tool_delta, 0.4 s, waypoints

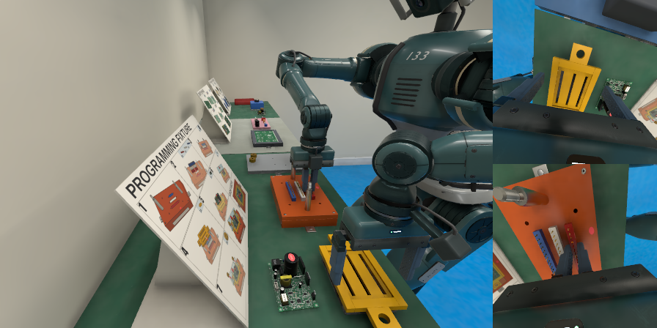R 177 346 605, 0 100 0, 100 0 4, 11. L 201 328 281, 0 100 0, -100 0 -6, 110. Base. Camera 400, -1 41 91, 100 2 0

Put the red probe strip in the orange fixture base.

R501499511500500500489 L500500500
